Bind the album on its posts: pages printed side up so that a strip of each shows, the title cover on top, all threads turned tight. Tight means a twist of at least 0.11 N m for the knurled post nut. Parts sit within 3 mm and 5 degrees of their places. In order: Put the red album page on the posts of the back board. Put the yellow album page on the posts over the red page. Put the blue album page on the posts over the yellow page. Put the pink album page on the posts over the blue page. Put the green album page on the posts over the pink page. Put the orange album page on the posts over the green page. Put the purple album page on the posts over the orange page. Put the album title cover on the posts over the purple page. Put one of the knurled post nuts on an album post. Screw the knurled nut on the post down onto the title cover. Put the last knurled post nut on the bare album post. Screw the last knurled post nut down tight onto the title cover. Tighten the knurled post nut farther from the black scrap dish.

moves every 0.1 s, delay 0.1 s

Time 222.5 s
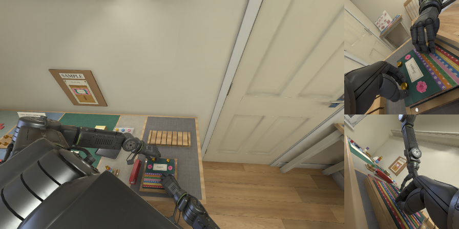C546 R487671308456576548449435557000t508534602i517538604m503542607r490551601l477540592e561624221 L475669335500600500401500487014t510475604i520448605m505448605r492466555l482467550e402576311 E533546

L502499498500473500500t501503500i500495500m500495500
L502499498500464499500t502502500i500498500m500498500e487530456
L502499499501454499500t502501501
L500499502501441500500
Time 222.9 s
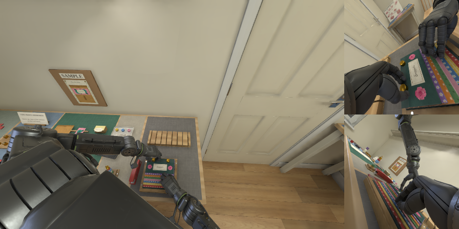C546 R487671308456576548449435557000t508534602i517538604m503542607r490551601l477540592e561624221 L476669334500600499407500463023t511478604i520443605m505443605r492466555l482467550e400580305 E533546

L496499503501428501500t501499500
L492499504501420502500t501499500
L491499502501427502500t501494500i500505500m500504500
L493499500501450501500t500495500
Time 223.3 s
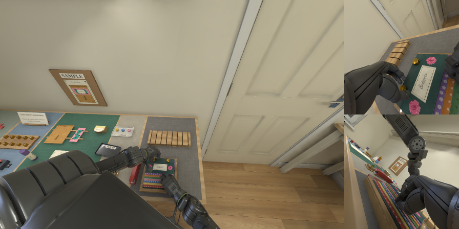C546 R487671308456576548449435556000t508534601i517538604m503542607r490551601l477540592e561624221 L476669336501600499454500411022t512478604i520443605m505443605r492466555l482467550e404602276 E533546

L497499499501485501500m500504500
L500500499501523501500t500497499i499500500m500500499
L501501500500552501500t501489496i499503498m500503498r500500498l500500499e447449566
L502501499500570500500t502481493i499507497m499507497l501500498
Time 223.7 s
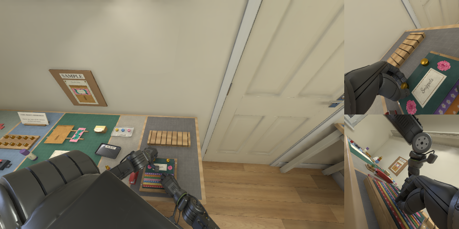C546 R487671308456576548449435556000t508534602i517538604m503542607r490551601l477540592e560624222 L475668336500600500468500405015t513475605i520447605m505446604r492466555l482467550e413611264 E533546

L501500499499573500500t502476490i499510496m499510496r500500497
L498499500499564499500t503471486i498511496m499512495l501500498
L495498503499552500500t502474487i499507497r500500498l501500498
L491498505500544500500t500485492i499507498m500508497r500500498
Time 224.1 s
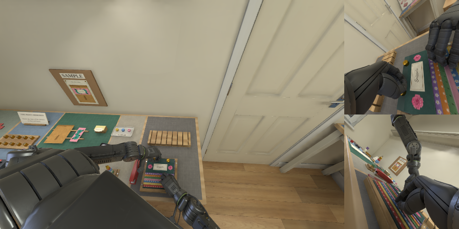C546 R487671308456576548449435557000t508534602i517538604m503542607r490551601l477540592e561624221 L477669334500600500412500452000t516459599i519453603m504454602r492466552l483467547e399589293 E533546

L490498505t501491496i499507498m500504499l500500499
L492498504501503500500t499504502i499502500m501498501r500500501l500500501e500488509
L494498502500481500500t498519507i500495501m501492503e491509480
L496499500500467500500t497525508i500494501m501489503
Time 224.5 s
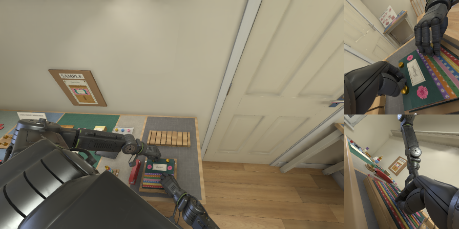C546 R486671308456576548449435556000t509535602i517538604m503542607r490551601l477540592e560624221 L475669335500600500403500476000t516453597i520449605m505453603r492467552l483467547e400577309 E533546

L497499500500454500500t496529508r500500502l500500501
L495499501501439501500t496533508l500500502
L491500502501427501500t495535506r500500502
L489500504501419501500t494521503i500501500m500501500r500500502l500500502
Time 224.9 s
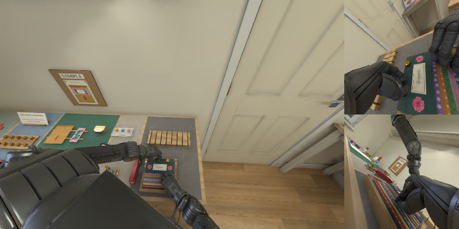C546 R487671308456576548449435556000t508535602i517538604m503542607r490551601l477540592e561624221 L477669334501600499424500435021t515477604i520444605m505443605r492467554l482467549e399589293 E533546

L490499502501431501500t499497500i500503500m500503500
Lt502475496i499507498m500506498r500499500l500499500
L497499499501493502500t501487499i500503500m500502500r500499500l500500501
L500500499501529501500t501488497i500504499m500504499l501500500
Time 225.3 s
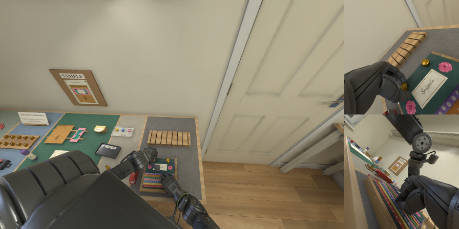C546 R487671308456576548449435556000t508535602i517538604m503542607r490551601l477540592e560624222 L474668336501600500480500402015t513475604i519448605m505447605r492466555l482467550e412611264 E533546

L501501499500557501500t502480492i499510497m499510496r500500498l500500498
L502501499500572500500t504468484i498516493m499516492
L500500499499571500500i498513494l500500498
L498499500499562499500t502471486i498509497r500500498l501500498e488423599
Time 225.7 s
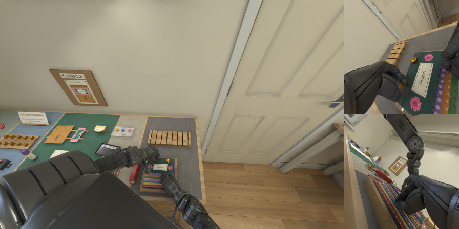C546 R487671308457576548449435556000t508534602i517538604m503542607r490551601l477540592e561624222 L477669335500600500431500428002t516468602i519457602m505449604r492466553l482467548e403600279 E533546

L493498503499552500500t499483491m499511495r500500498
L490498504500544500500t499493498i499507498m499505499r499500498l501500498
L490497505501531500500t499502502i500506499m500502501r499500498l500500498
Lt498505503i500505499m500501501r500500498
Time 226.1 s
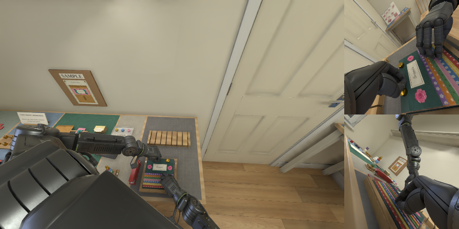C546 R486671308456576548449435557000t508535602i517538604m503542607r490551601l477540592e560624221 L476669334500600499403500477000t516455598i519451604m505455603r492466551l483467546e400580306 E533546

Lt497508504i499506499m500501500r500500498l500500498
Lt496511505i499506499m500501500r500499498
Lt496513506i499506499m500500501l500499499
Lt496514506i499506499r500499500l500499500
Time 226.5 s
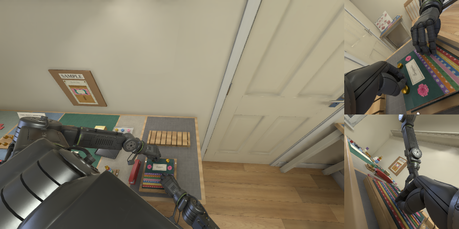C546 R486671308456576548449435556000t508535602i517538604m503542607r490551601l477540592e560624221 L475669335501600500401501487000t517453598i521449606m505454604r492466549l482467544e401576311 E533546

Lr500499502l500499502
Lr500500501l500500502
L497499500t496517506i499503498m500498500r500500502l500500502
L499498499t496522507i499498499m500492501r500502503l500500502
L500496499t496526507i499493499m500489501r500502503l500500503
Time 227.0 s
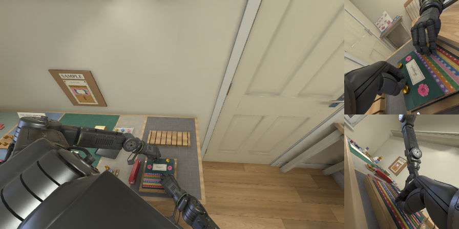C546 R486671308456576548449435556000t508535602i517538604m503542607r490551601l477540592e560624221 L475668335500600500401500487000t517454598i521449606m505453605r492465550l482466546e401576311 E533546

L499493499t496528506m500490500r500502503l500500501
L496492500500503501500t495531506r500500502l500500501
L494494500500506501500t495532505r500499502l501501502
L494498500500509500500t496527503r500499502
